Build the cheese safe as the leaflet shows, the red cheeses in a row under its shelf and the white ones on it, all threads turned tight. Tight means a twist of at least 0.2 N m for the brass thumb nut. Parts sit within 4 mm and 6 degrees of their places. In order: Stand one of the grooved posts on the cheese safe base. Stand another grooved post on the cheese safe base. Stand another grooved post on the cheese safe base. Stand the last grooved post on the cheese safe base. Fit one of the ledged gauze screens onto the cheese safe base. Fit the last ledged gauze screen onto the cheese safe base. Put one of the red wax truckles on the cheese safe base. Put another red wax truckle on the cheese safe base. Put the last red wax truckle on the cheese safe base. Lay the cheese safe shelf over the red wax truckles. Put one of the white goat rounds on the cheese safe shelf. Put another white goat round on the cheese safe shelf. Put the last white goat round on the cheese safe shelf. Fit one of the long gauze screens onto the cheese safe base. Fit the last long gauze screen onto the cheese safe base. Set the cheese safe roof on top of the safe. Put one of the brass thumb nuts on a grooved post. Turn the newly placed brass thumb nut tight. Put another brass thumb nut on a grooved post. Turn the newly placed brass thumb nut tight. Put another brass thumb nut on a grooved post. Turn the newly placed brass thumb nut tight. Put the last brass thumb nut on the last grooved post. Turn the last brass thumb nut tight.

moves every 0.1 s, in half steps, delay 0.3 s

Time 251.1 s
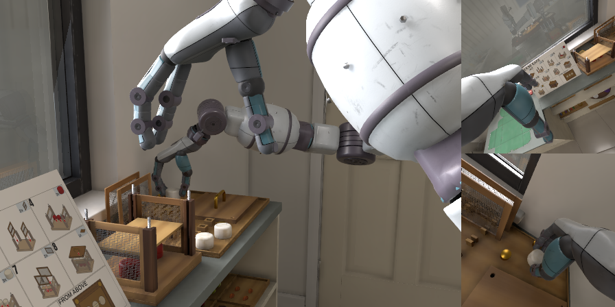C514 R459626655501600500405501532036t521528653i534584655m509585655e595592666 L494536415500600500595500468119t521514652i530370654m506370654e576562352

R498388468e468456500
R497392450
R494408427
R493428408
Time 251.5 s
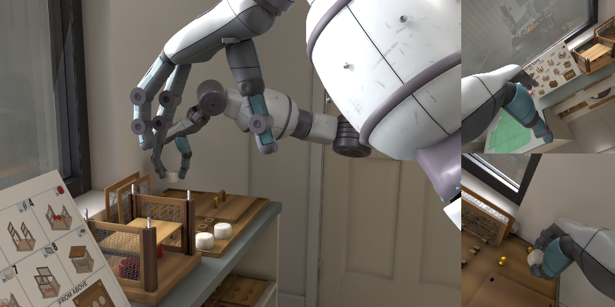C514 R459606653501600500406501533036t521527653i534584655m509585654e590582668 L494536415500600500595500468119t521514652i530370654m506370654e576562352

R491450393
R492468385e448490467
R490484381e446496462
R491494378e446502457
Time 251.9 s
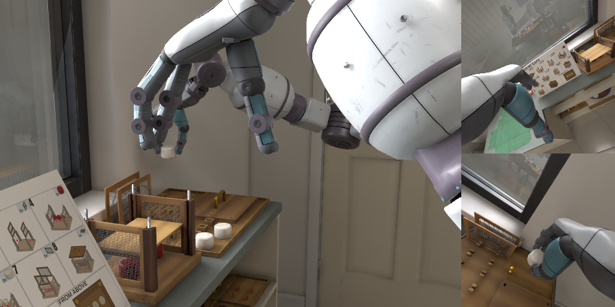C514 R457587636501600500406501533036t521527653i534584655m509585654e580578663 L494536415500600500595500468119t521514652i530370654m506370654e576562352

R491502378e444504454
R491500378e443502450
R491500378e442504444
R491498378e440502438
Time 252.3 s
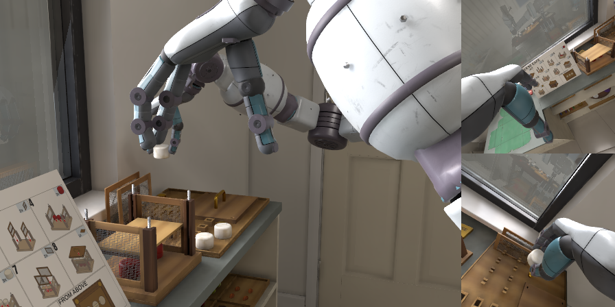C514 R456584614501600500406501533036t521527653i534584655m509585654e571578657 L494536415500600500595500468119t521514652i530370654m506370654e576562352

R491500378e441500435
R491502378500502500500e442498433
R490500379e445496428
R490500379e446496425
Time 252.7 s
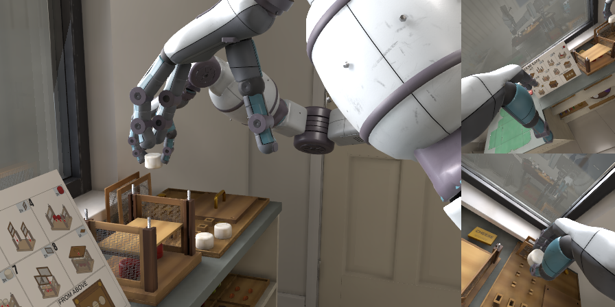C514 R454584584501600500406501533036t521527653i534584655m509585654e556578642 L494536415500600499595500468119t521514652i530370654m506370654e576562352

R491502378e449496422
R492506380e453494422
R492512380e456458440
R492526385e462426459
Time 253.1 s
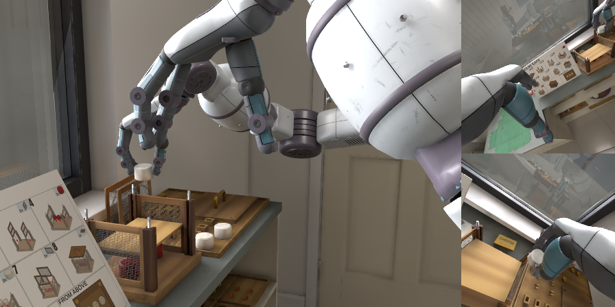C514 R452584558501600501406501534036t521527653i534584655m509585654e544578625 L494536415500600499595500468119t521514652i530370654m506370654e576562352

R494544401e470440465
R495562424e480486463
R498568458
R498556486
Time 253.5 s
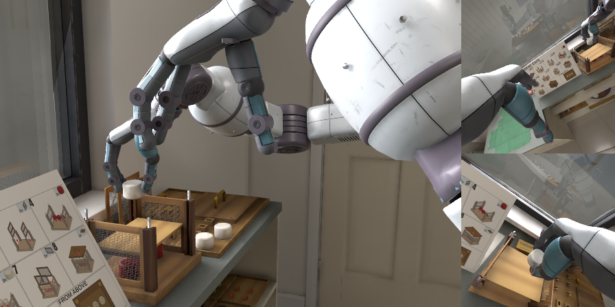C514 R450588533501600501406500534036t521527653i534584655m509585654e536566614 L494536415500600500595500468119t521514652i530370654m506370654e576562352

R499534503
R500512504
hold
R501500497i499496499
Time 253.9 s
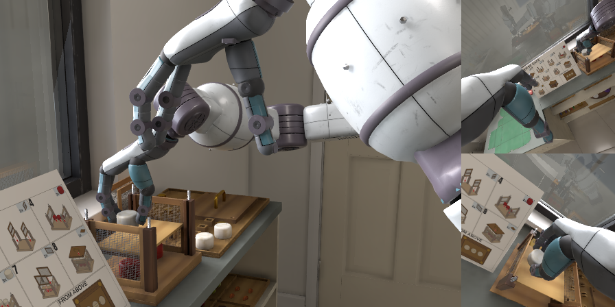C514 R449601525501600501406501534036t522527653i534584655m509585654e535571611 L494536415500600500595500468119t521514652i530370654m506370654e576562352

hold
hold
R499510503497500497500
R498520505493500494500
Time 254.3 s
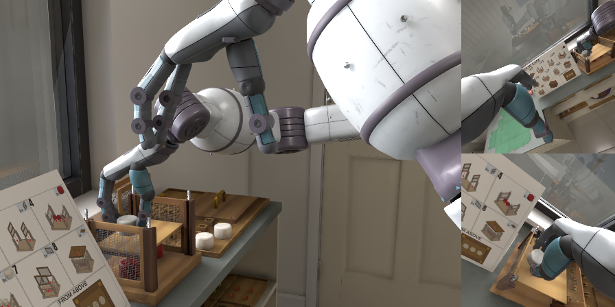C514 R449602525501600501406500534036t521527653i534584655m509585654e535572611 L494536415500600500595500468119t521514652i530370654m506370654e576562352

R496524506493500492500
R495522504493500492500
R498518501
R500514500t501504500i499497500m500499500
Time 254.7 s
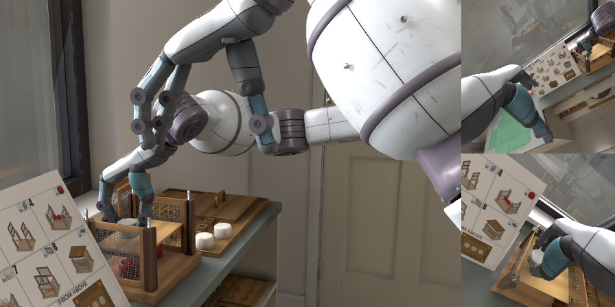C514 R449605525504600498406504534036t521527653i534583655m509585654e536574611 L494536415500600500595500468119t521514652i530370654m506370654e576562352

R502508499t500501500i500499500m500500501
Rt500501500i500501500m500501500
R500506500t500500499i500501500m500501500
Rt500499500i500501500m500501500
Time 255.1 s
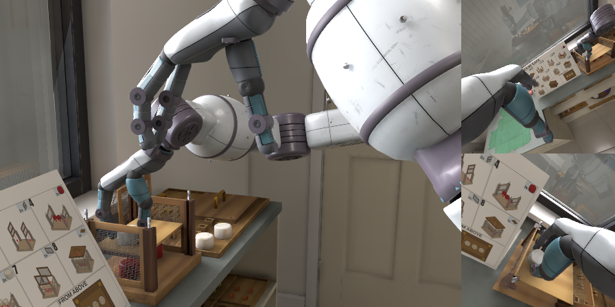C514 R449608525506600495406508534037t521527653i534583655m509584654e537576611 L494536415500600500595500468119t521514652i530370654m506370654e576562352

Rt500499500i500501500m500502500
Rt500497500i500504500m500504500
Rt500493500i500509500m500508500
Rt500495500m500507500
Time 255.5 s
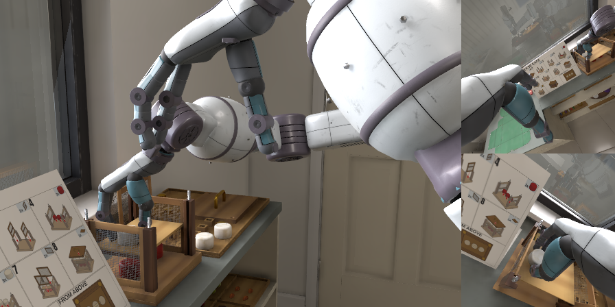C514 R449608525506600495406508534039t521525653i534585655m509586655e537576611 L494536415500600500595500468119t521514652i530370654m506370654e576562352

Rt500498500
Rt500501500
Rt500502500
hold
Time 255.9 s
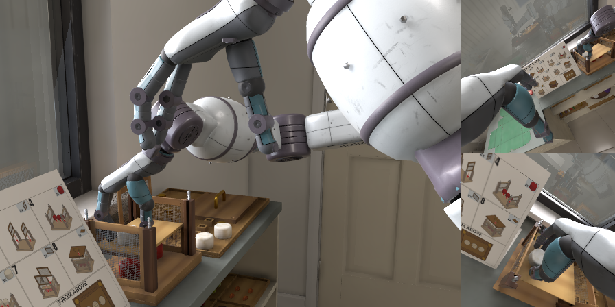C514 R449608525506600495406508534053t521520653i534593655m509593655e537576611 L494536415500600500595500468119t521514652i530370654m506370654e576562352

hold
R500480500
R500458500e493474499
R502440504500504500500e491462499
R508432510500510500500e493458505
R524426531500516500500e499428530
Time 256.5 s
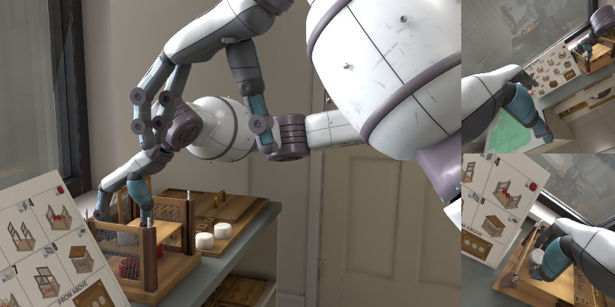C514 R449607525506600495406508534052t521522653i534594655m509594655e537576611 L494536415500600500595500468119t521514652i530370654m506370654e576562352

R540428557503524501500e511404558
R555440581503530501500e525426572
R566462592502532499500e538428582
R570480597502536499500e546404587
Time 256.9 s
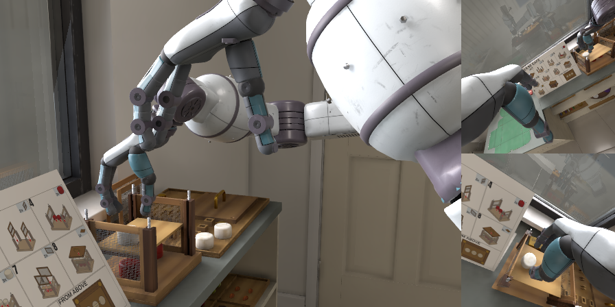C514 R452591530505600495410507542052t521522653i534594655m509594655e536559618 L494536415500600500595500468119t521514652i530370654m506370654e577562352

R570488599502538499500e552384580
R571498601504540498500e560378573
R571500601504540498500e564376561
R571508601503540497500e564392552 Le498500501
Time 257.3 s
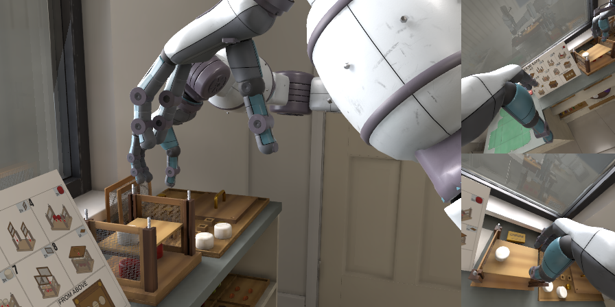C514 R464584547502600495420505560052t521522653i534594655m509594655e543547631 L494536415500600500595500468119t521514652i530370654m506370654e577562352

R570516599503542497500e564412545
R566536594503542497500e554442538
R561554587503540497500e543470532
R550576575503536497500e525504524
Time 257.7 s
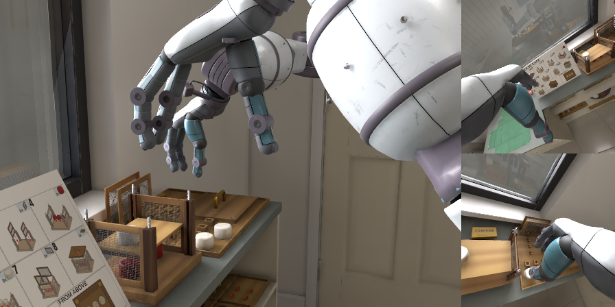C514 R481584570500600497444502583052t521522653i534594655m509594655e560518647 L494536415500600500595500468119t521514652i530370654m506370654e576562353

R539594560503534497500e508536519
R527608539503532497500e487556505
R516606524504528498500e477558496
R506590510504520498500e477544490
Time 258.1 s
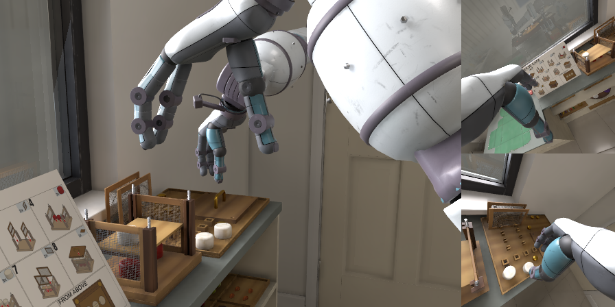C514 R493597587500600499469501595052t521522653i534594655m509594655e566519653 L495536415500600500595500468119t521514652i530370654m506370654e576563353

R503568503502514499500
R500536500
hold
hold
